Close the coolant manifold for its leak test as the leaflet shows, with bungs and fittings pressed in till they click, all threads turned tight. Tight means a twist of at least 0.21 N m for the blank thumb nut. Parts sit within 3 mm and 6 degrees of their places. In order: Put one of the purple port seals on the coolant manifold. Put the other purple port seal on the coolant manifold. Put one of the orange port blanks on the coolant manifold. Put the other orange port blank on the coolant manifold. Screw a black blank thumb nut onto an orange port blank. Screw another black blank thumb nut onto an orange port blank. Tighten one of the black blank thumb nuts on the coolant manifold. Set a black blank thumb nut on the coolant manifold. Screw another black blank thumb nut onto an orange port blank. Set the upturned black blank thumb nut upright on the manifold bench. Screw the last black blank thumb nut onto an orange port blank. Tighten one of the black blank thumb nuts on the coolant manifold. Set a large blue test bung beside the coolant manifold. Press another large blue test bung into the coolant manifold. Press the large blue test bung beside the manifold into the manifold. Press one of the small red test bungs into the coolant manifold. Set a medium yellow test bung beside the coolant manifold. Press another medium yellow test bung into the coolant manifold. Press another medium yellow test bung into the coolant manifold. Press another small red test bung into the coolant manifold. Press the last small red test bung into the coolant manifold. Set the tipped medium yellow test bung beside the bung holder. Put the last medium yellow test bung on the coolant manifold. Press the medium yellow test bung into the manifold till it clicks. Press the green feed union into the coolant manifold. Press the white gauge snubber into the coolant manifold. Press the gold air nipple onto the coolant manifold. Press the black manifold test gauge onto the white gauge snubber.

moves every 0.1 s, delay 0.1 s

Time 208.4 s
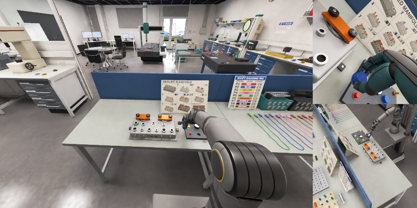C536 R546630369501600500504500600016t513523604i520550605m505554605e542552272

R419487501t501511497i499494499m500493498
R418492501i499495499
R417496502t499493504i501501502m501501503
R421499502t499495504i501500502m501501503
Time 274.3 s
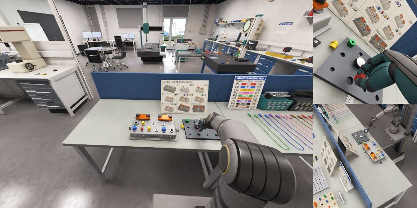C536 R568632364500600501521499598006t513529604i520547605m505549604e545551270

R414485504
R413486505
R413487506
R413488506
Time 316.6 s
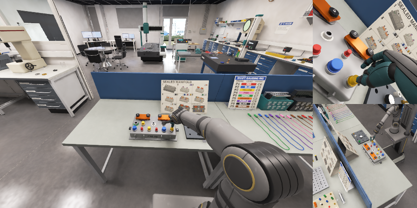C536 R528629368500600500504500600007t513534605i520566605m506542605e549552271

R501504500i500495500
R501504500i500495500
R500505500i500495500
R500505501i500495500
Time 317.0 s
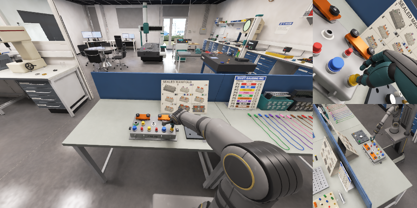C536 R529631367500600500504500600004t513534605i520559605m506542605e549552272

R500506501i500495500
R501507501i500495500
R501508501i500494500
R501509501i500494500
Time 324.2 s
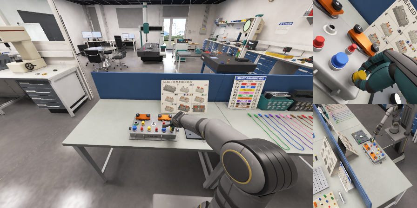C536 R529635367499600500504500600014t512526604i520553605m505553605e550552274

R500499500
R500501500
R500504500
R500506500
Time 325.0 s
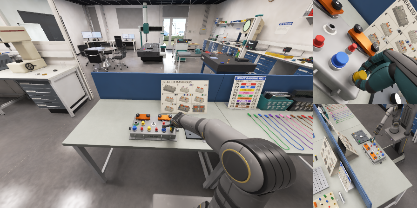C536 R529636368499600501504499600013t512527604i520553605m505553604e549553275

Rt502514496i499493498
R500504499
R500501500
R500500500
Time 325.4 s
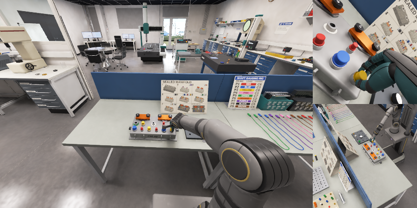C536 R529637368499600501504499600013t511527604i520553605m504553605e549553275

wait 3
Rt502511497i499494499m500494498
Rt501504499i500498499m500498499
R500500500t500499500i500501500m500501500
R500498500t500499500
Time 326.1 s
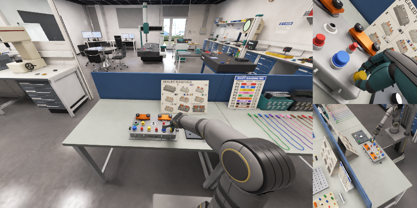C536 R529637367499600500504500600014t511526604i520553605m504553605e550553274

R501491501500499500500t500498500i500502500m500502500
R505484502500498500500t500498500i500502500m500503500
R522480508500493500500t500494500i500505500m500506500
R541482515499486500500t501489500i500510500m500511500e532505502
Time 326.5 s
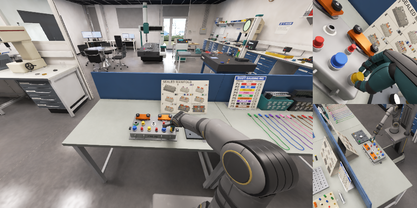C536 R530634368500600500502500600019t511524604i520556605m504555605e550552273

R560491523500478500500t501488500i500511500m501512500e558517512
R570499531500473501500m501508500e579532521
R569509541501469501500e584551533
R562517551501468500500t501498500e575568546
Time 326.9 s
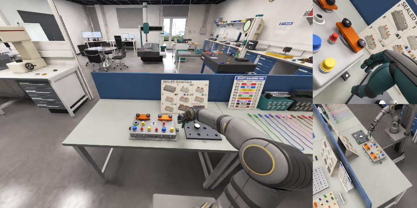C536 R547631375499600499480501598042t512512604i520567605m505567605e564556276

R549526558501469500500
R536532559501472500500
R523530549500478500500
R513525537500484499500
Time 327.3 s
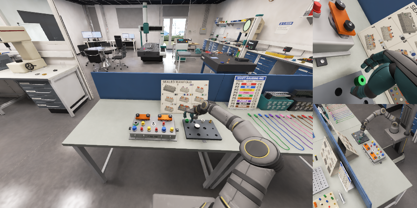C536 R563639395499600499446500584044t513511604i520568605m505568605e584585296

R506515521
R502507510501495499500
R500502503
R499500501
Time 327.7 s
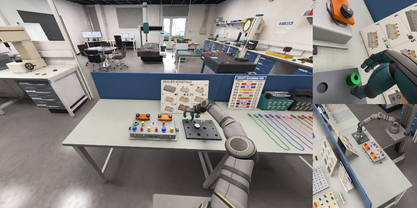C536 R565643400500600499439500579044t513511604i520568605m505568605e582592303

hold
hold
Re497496500
Re492490501
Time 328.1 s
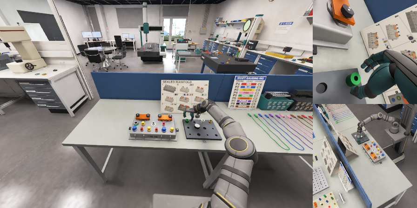C536 R565643400500600500439500579044t513511604i520568605m505568605e582592303

Re487484502
Re483481503
Re480482504
Re479483504
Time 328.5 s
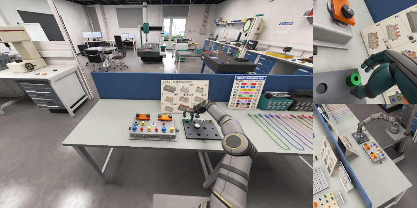C536 R564644400500600500439500579044t513511604i520568605m505568605e577587304

Re478486505
Re478487505
Re477489506
Re477491506
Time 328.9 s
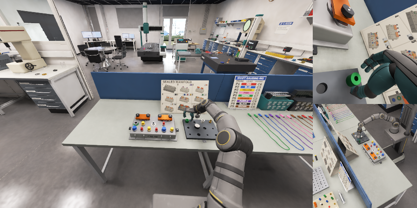C536 R565643400500600500439500579044t513511604i520568605m505568605e570582306

Re478493506
hold
hold
hold
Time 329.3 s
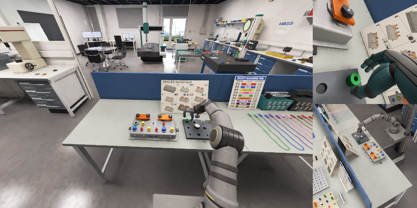C536 R565643400500600500439500579044t513511604i520568605m505568605e565581307

hold
hold
R500507500t500504500i500497500m500497500
R500514500t500505500i500495500m500495500
R500518500t500505500m500495500
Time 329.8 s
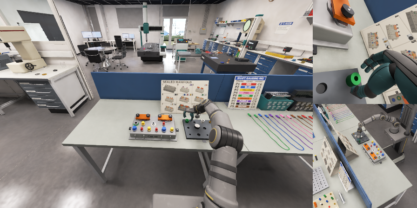C536 R565645400500600500439500579039t513513604i520565605m505565605e565581307

R500517500t500504500i500495500m500495500
R500512500t500504500i500495500m500495500
R500507500t500504500i500496500m500495500
Rt500504500i500496500m500495500
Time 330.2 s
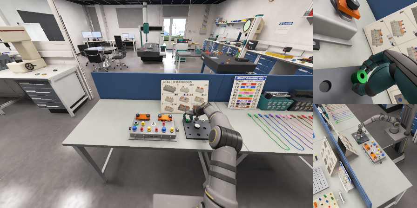C536 R565649400500600500439500579030t513517604i520560605m505560605e565582308

Rt500504500i500496500m500495500
Rt500504500i500496500m500495500
Rt500499500i500495500m500497500
Rt500505499i500498500m500498499
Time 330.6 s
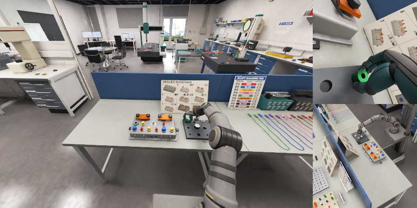C536 R565650400500600500439500579023t513520605i520556605m505555606e565583308

Rt501515496i499495498m500494497
Rt502524492i499491496m499490495
Rt502524492i498490497
R500500499i498489497m499488495
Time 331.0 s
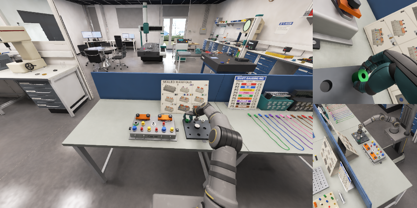C536 R565650400500600500439500579019t513523604i520555605m505555605e565583308

Rt501516496i499492498m500491497
hold
hold
R500496500
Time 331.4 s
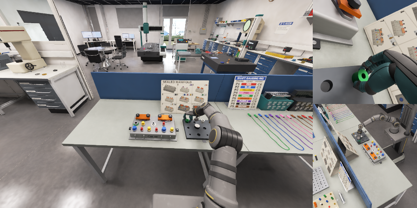C536 R564650400500600500439500579020t513522604i520555605m505555605e565582308

R500493500
R500489500
R500486500
R499480500
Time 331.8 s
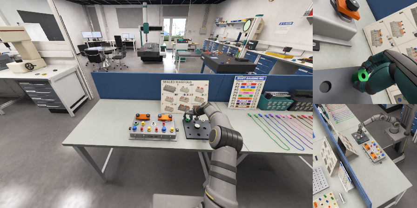C536 R564647400500600500439500579020t513522604i520555605m505555605e565582307

R497473499
R486461497
R472451495500499500500
R452450492500498500500
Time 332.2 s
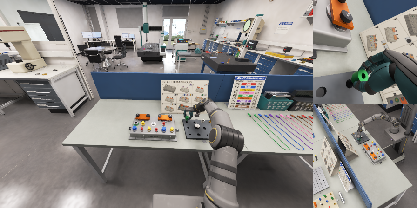C536 R561637399500600500439500579020t513522604i520555605m505555605e562577305

R436455490500497500500
R425462488500496500500t501517494
R420466487500496500500t501520493i498491497m500490496
R417470486499495500500t501522492i498490497m500489495
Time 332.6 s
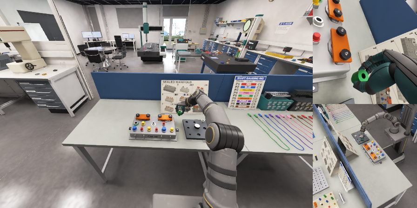C536 R539623396500600500436500577019t513523604i520555605m505555605e553568300

R415475486499495501500t501523492i498489497m500488495
R414482486500495501500
R413488486500496501500
R413496485500496500500t502520493i499491497m499489495
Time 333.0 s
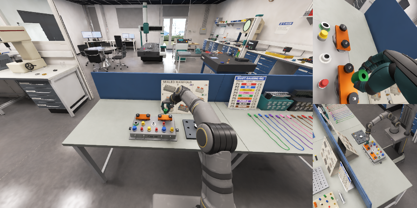C536 R512617392500600500432500573019t512523604i520555605m505555605e544565297

R413502485500496500500t502516495i499493497m500491496
R413508485500495500500
R415513486500495501500i499493498
R421521487500496501500
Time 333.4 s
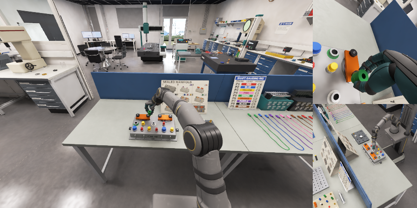C536 R484619387500600499428500570020t513522604i520555605m506555605e533567298

R432527489500497501500
R452531492t501518495i498491498m499490496
R473529495t502520493i498490497m499488495
R489520498501499500500t502523492i498489497m499487495
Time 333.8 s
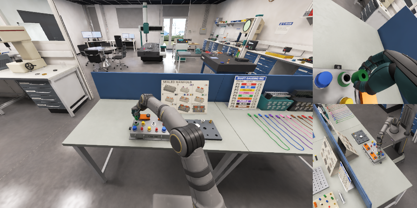C536 R466627384500600499427500568020t513522604i520555605m506555605e527571301

R498511499t501516495i499492498m499491496
hold
hold
hold
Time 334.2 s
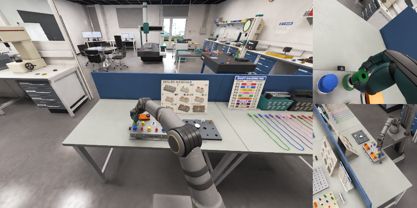C536 R465631384500600500426500567020t513522604i520555605m505555605e525572301

hold
hold
hold
R502498501
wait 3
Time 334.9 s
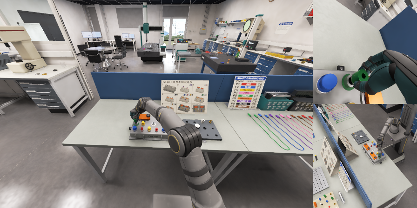C536 R465630384500600500426500567020t513522604i520555605m505555605e525572301

R501502499500500502500
R502504498501500503500
R502506499501500504500
R502505500
R500505502
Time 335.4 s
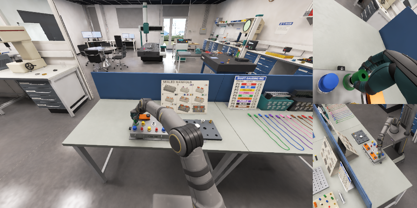C536 R465632384497600501426498567020t513522604i520555605m505555605e526571301

R500506502
R500506501
R501507500
R501508499
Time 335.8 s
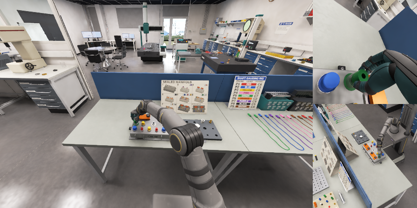C536 R465634384496600501426497567020t513522604i520555605m505555605e526572302

R502510499
R501511499
R501511498
R501511498t501518494i498491497m500490496
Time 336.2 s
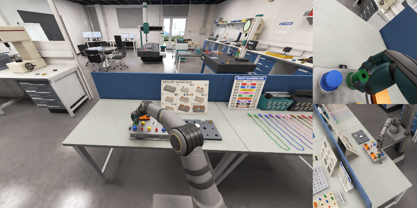C536 R465636384496600501426496567019t513523604i520555605m505555605e526572302

R501510499t502520494i498490497m500489496
R501503500t502522492i498488496m500487495
R501496500t502521493
R501495500
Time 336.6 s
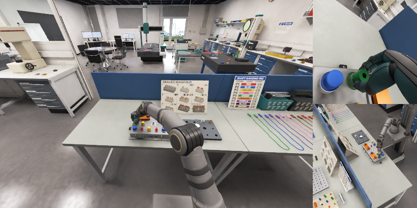C536 R464636384496600502426496567019t513523604i520555605m505555605e526572302

hold
Rt502519494i499490497m500489496
Rt502521493i499489496m500488495
Rt502522492m500487494
Ri498488496
Rt501511497i499494498m500493497
Rt499500500i499500500m499500500
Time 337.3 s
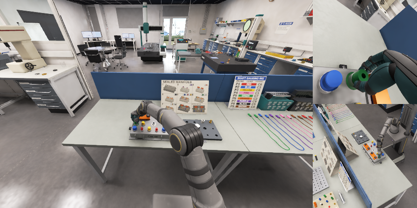C536 R465636384496600501426497567019t513523604i520555605m506555605e527572302

Rt500499500i500501500m500501500
Rt500499500i500502500m500502500
R502493500t500499500i500502500m500502500
R503487500t500498500i500503500m500503500
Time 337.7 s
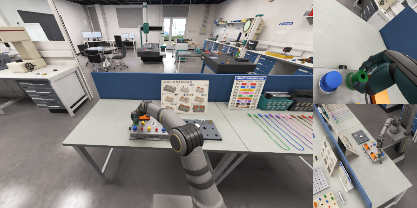C536 R465635384496600501426497567024t513521604i520557605m505558606e527572302

R513480501500502500500t500492500i500508500m500508500
R531476503500505499500
R551478506500508499500
R568483508500510499500i500502500
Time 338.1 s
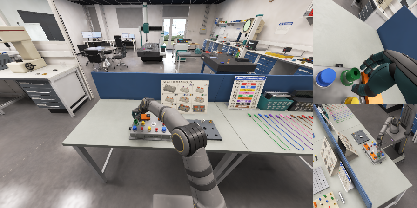C536 R470629385497600501428497569038t513514604i520564605m505565606e528570300

R578489509499511500500i500501500
R583492509499512500500
R585494508499512500500
R585495509500512499500
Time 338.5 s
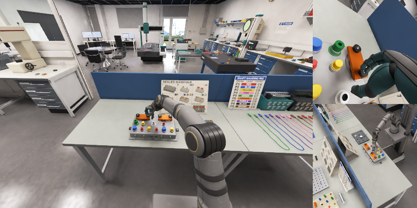C536 R494625388497600501437497578040t513513604i520566605m505566606e537564296

R585497509500513499500
R585499509499513499500e518497495
R585502509499513499500
R584506509499513499500
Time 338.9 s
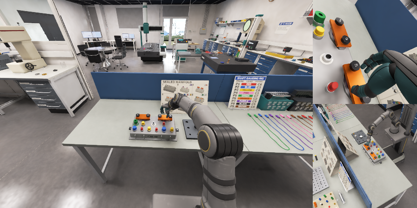C536 R524625391498600501450498587040t513513604i520566605m505566606e546561293

R584509509500513499500
R584513509500513499500
R583515509500513499500
R583518509499513499500
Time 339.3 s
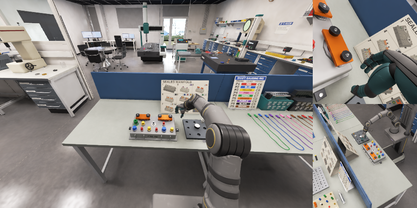C536 R547627393498600501461498592040t513513604i520566605m505566606e551563294

R582521509499513499500
R581524508499513500500
R578525508500512500500
R573525507500511499500
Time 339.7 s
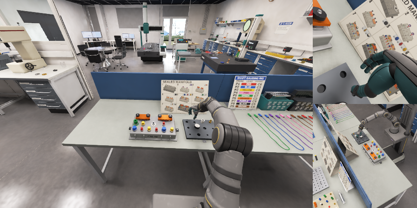C536 R573634396499600500475500597040t513513604i520566605m505566606e559568298

R562523506500510499500
R547519505500508499500
R532513503
hold
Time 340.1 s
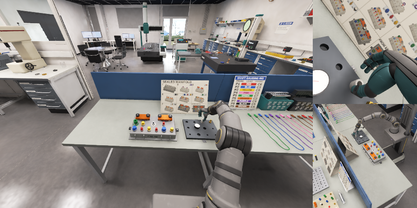C536 R592641398499600500485500599040t513513604i520566605m505566606e567577303

hold
hold
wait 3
R499500500
hold
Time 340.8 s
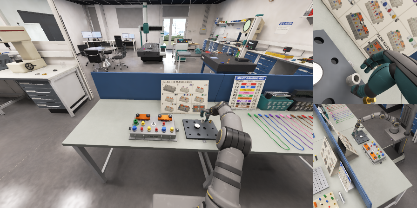C536 R595643398500600500486500599040t513513604i520566605m505566606e569579304

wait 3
R500507500500501500500t500505500i500495500m500494499
R500514500
R500518500t500505500i500495500m500495500
R500517500t500504500i500495500m500495500
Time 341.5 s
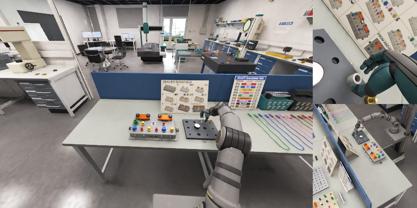C536 R595645399500600500487500599032t513516604i520562605m505561605e569580304

R500512500t500504500i500495500m500495500
R500507500t500504500i500495500m500495500
Rt500504500i500495500m500495500
Rt500504500i500495500m500495500
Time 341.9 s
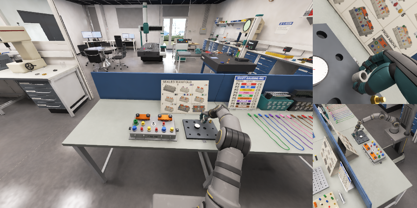C536 R595649399500600500487500599023t513520604i520556605m505556605e569581305

Rt500504500i500495500m500497500
R500500500t500504499i500498499m500498499
Rt501513496i499494498m500494497
Rt502521492i498490496m499490495
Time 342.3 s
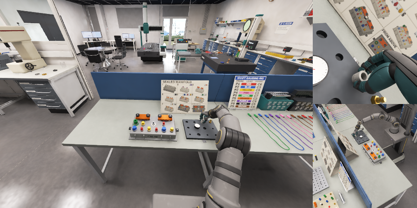C536 R595649399500600500487500599017t513523604i520553605m505553605e569581305

Rt502523491i498489496m499489495
Ri498487496m499488495
Rm500488495
R500500500500499500500
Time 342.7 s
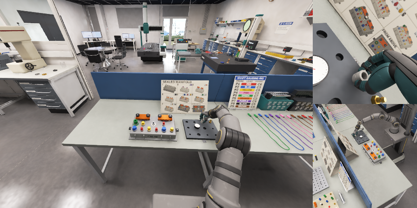C536 R595649399500600500487500599015t513525604i521553605m504552605e570581305

R500497500
R500493500500500500500
R500489500
R499486500
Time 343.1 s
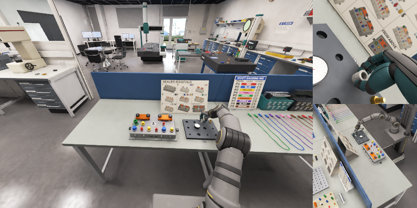C536 R595648399500600500487500599015t512525604i521553606m505552605e570581305

R497481499
R491476498
R472471496
R452468493
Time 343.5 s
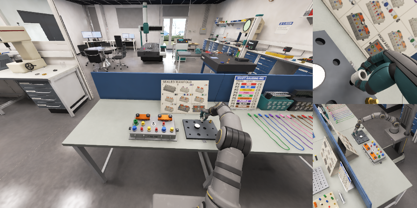C536 R593642398500600500487500599014t512525604i521553606m505551605e568579304

R433465490t504521492i497487495
R423464488
R418465487
R416468486
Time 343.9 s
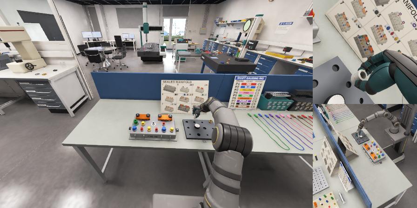C536 R573631396500600500487500599014t512525604i521553606m505551605e559568298

R414473486
R413479486
R411486486
R411493486
